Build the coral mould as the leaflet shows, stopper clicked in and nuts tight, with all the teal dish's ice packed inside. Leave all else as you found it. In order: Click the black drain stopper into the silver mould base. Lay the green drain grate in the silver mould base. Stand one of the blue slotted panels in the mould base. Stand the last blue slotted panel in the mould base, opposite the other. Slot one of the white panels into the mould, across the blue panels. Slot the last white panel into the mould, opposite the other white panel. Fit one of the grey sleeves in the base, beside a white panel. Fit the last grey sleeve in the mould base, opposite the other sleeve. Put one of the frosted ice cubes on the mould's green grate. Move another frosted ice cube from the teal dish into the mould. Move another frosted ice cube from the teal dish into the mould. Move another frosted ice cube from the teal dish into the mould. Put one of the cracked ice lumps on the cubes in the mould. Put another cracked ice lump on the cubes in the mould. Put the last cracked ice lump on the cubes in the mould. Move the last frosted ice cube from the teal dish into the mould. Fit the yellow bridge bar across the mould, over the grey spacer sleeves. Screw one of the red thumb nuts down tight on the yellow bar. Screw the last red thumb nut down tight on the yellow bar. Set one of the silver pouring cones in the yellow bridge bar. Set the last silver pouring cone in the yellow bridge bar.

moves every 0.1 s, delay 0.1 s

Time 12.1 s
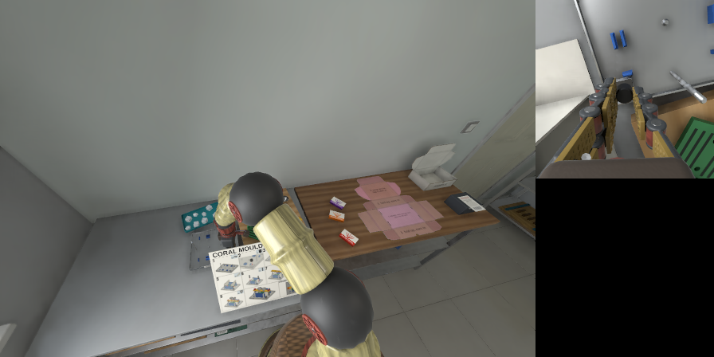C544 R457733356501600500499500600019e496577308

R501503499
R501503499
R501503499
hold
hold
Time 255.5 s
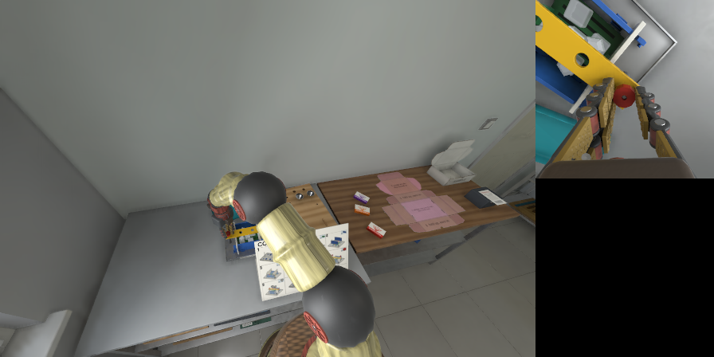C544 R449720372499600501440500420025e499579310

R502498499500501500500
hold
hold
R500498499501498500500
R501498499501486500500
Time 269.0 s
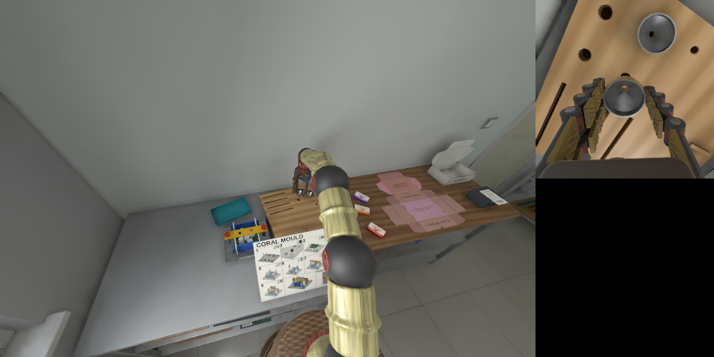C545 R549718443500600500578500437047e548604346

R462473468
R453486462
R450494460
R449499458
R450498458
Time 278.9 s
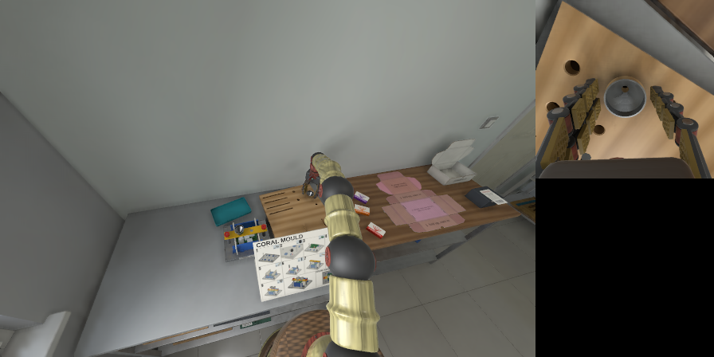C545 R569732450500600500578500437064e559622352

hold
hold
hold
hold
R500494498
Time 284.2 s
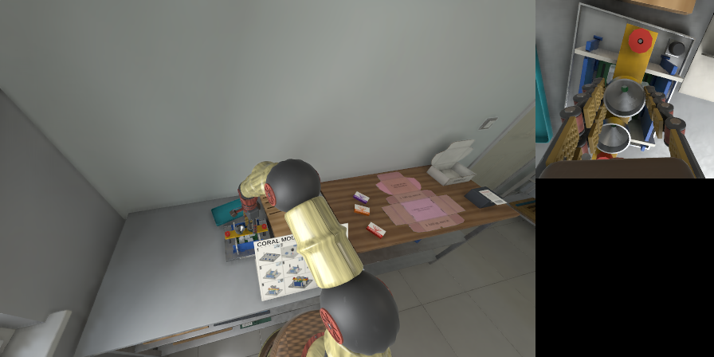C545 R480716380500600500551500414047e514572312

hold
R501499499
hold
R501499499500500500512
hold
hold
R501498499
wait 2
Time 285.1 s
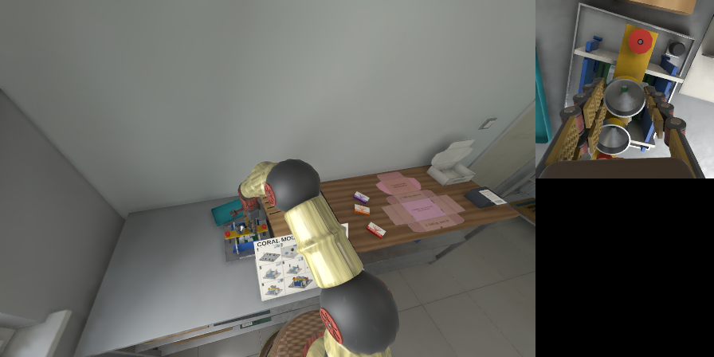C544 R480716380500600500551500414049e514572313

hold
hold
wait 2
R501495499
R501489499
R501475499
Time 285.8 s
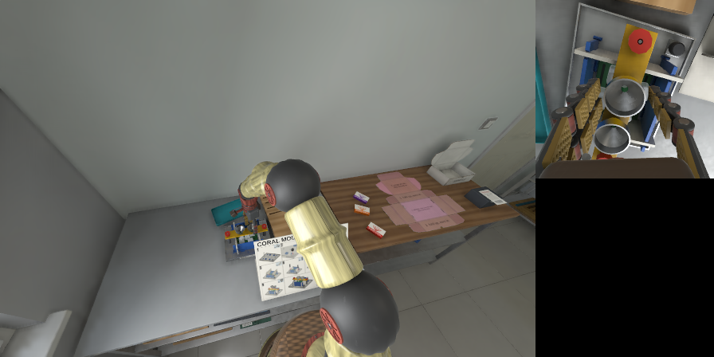C545 R480716380500600500551500414060e514572312

R501462499
R501453499
R502453497500500500540
R504459494
R507468488
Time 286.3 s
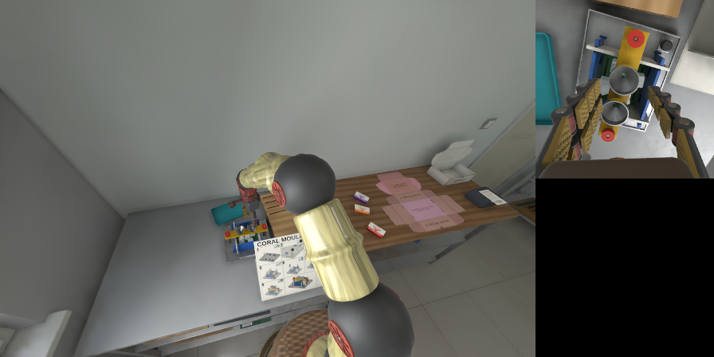C544 R480697380499600501551501414060e518563304

R510482482
R510492480499500500500
R508498486
R504499494
hold
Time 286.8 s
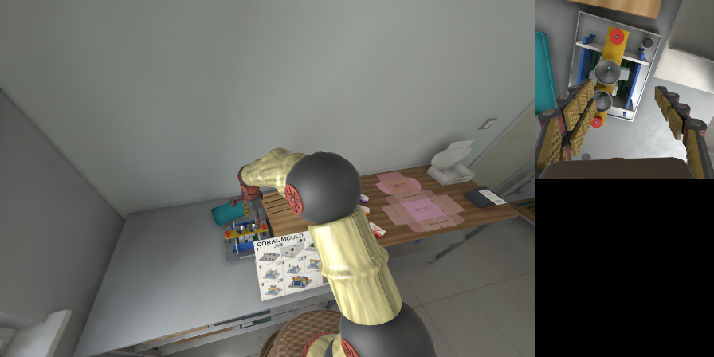C544 R483688373499600501551501414080e522556297

hold
hold
hold
hold
hold
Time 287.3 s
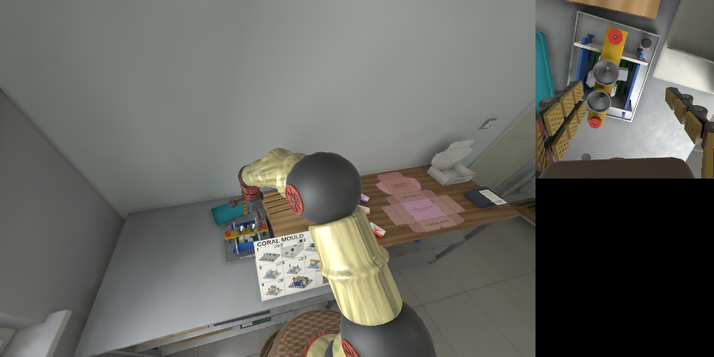C544 R484689372500600500551500414100e523556296

hold
hold
hold
hold
hold
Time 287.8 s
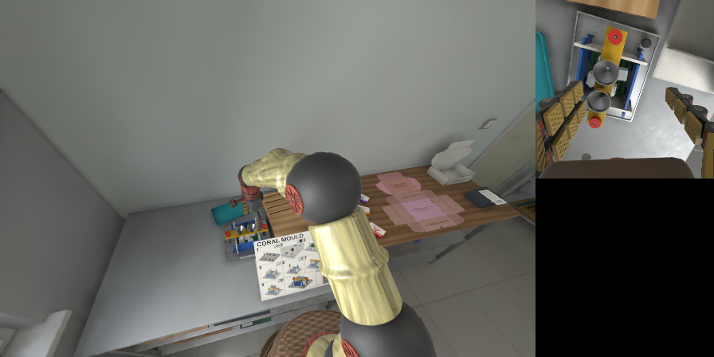C544 R484689372500600500551500414100e522556296

hold
hold
hold
hold
hold
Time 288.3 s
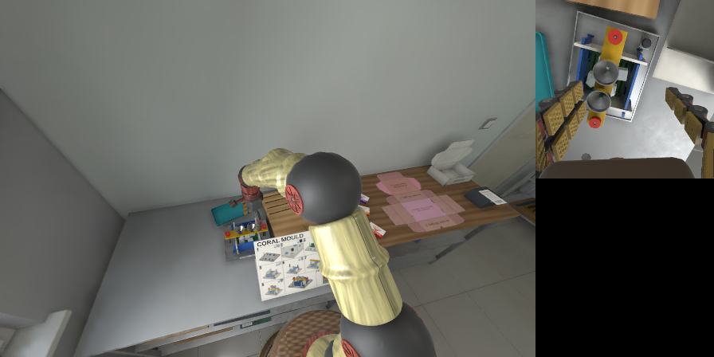C544 R484689372500600500551500414100e522556296

done
